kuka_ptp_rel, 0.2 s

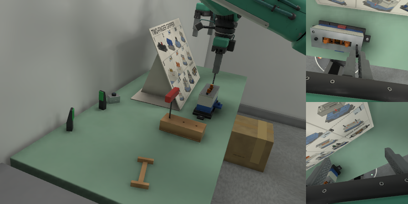R joints 95 27 -83 83 -86 100 -124, 658 -126 1029, -1 0 -100, 0 -100 0, 110. L joints 110 23 -110 114 103 -72 106, 477 37 942, 0 0 -100, 34 -94 0, 7. Torso joints 579. Camera 27 927 1217, 58 -71 -41, -74 -67 12

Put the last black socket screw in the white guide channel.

L: PTP_REL {A1 -0.25, A2 -0.24, A3 -0.12, A4 0.02, A5 -0.30, A6 0.21, A7 0.30}
L: GRIP(0.2)
